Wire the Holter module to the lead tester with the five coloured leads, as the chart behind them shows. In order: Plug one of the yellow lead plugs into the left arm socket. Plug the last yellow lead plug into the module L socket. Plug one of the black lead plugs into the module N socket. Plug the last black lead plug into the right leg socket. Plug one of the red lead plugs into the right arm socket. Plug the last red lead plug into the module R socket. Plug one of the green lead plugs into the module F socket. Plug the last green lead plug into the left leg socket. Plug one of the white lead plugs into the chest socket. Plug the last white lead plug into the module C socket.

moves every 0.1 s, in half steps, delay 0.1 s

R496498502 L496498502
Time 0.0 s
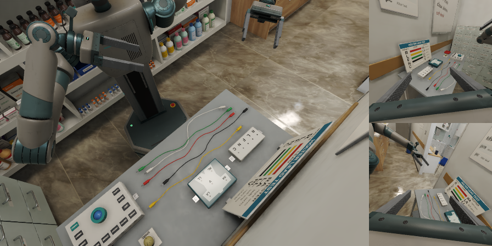C559 R450611382585550515528480406128e365630312 L564646428473531409405478520128e529603553

R496494502 L496492502
R496480502e500484500 L496480502e504484498
R496462502e500466500 L497460499e504464498
R496442500e500448500 L497442499e504446498
R496432500e502436499 L496430502e501438497
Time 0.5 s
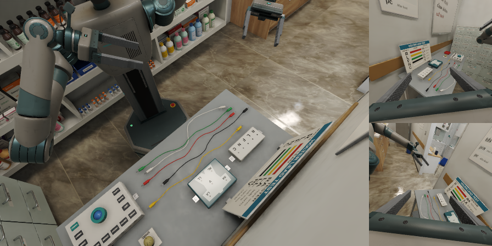C559 R450608382585550515528480406128e365628312 L564642428473531409405478520128e529600553

R496434500e503438501 L496432502e499440498
R496440502e503442501 L496438502e501446497
R498446501e503450501 L498444501e504450498
R498450501e500454500 L498448501e504450498
R498460501e498464501 L498460501e505456497
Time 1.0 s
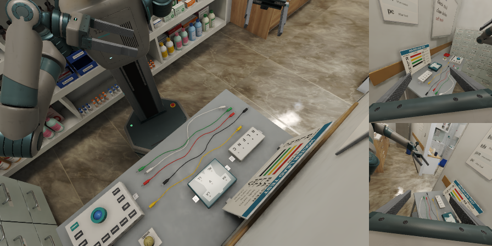C559 R450595382585550515528480406128e365616312 L564630428473531409405478520128e529588553

R496476502 L496476500
hold
hold
hold
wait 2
B503499507
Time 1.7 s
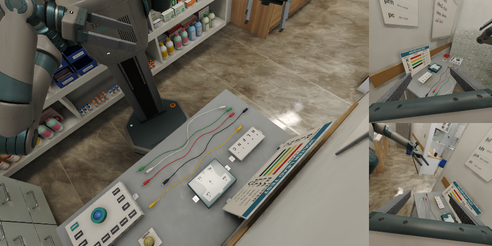C559 R450592382585550515528480406128e365611312 L564626428473531409405478520128e529583553

B510497522
B518494540
B524493553
B527492559
B526493558
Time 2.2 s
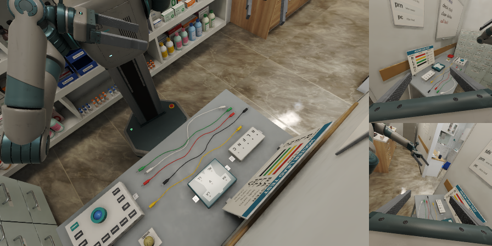C559 R459591381583550523537480409128e381611303 L567626439483531407403478510128e521583559

B522494549
B514496533
B506498514
hold
hold
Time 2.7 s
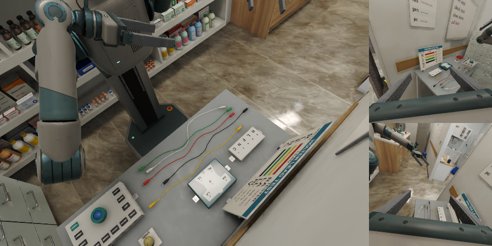C559 R474592381579551535550480416128e408610293 L572626454497531405403478496128e507583567

hold
hold
hold
hold
hold
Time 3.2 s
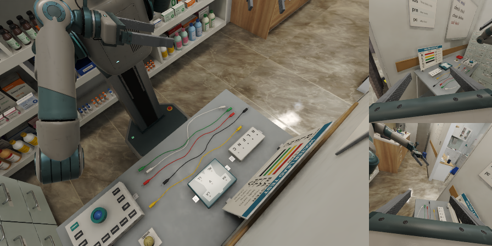C559 R473592381579550535550480416128e407611293 L572626453496531405403478496128e507583566

R496498500500500500497 L495498498
R498502487503502501500 L492502488500502500500
R503508471507502501492 L486508473502504499495
R509520442514506502500 L477516446501506497500
R513532415520508503490 L465526419502510495494
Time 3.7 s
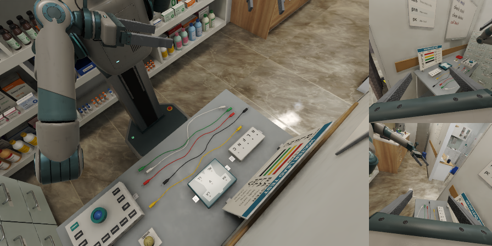C559 R473592379579550535550481415117e406612292 L571627452496531405403478497123e508583566

R515546389524512503500 L454534391502514495500
R516558373526516503491 L445542373504516494495
R513568363524518503500 L442546364504518494500
R506578362521518503491 L441546362503518492495
R498584364518518504500 L441548362503518492500
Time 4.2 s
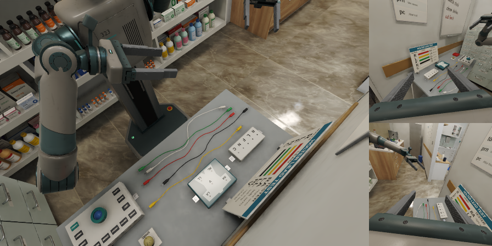C559 R477601358580547537543497410098e388635291 L563634431488534407402481506112e521588559

R488590367515520503492 L438548361504518494494
R480594369512520505500 L436548362504518494500
R471596373509520504492 L435548363504518494495
R462600378506518504500 L428548368501518493500
R454602384505518504492 L420548374501518493494
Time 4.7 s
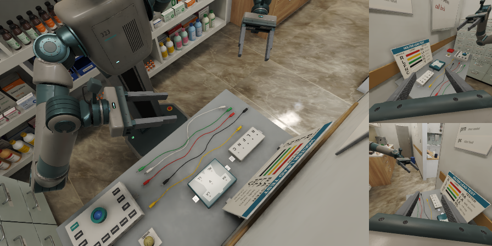C559 R476620331583546532531508405073e365652296 L551645402477537410403485519096e542604543

R447604388503516505500 L410550380503518492500
R440604391501516506492e401536544 L401552384504518491494
R430604394498516505500e402530545 L396554389504518491500e548586370
R423604398496516506492e405522546 L395554390504518491494e543576364
R414602402493514508500e405514546 L393554391503520492500e536572358
